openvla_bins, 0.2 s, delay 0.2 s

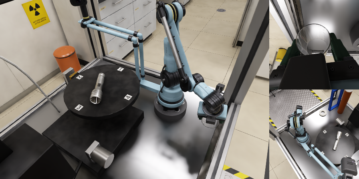R 321 120 748, 32 40 86, -91 -13 40, 71. Camera 694, -8 -73 -68

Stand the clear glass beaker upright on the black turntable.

111 138 120 121 104 109 184
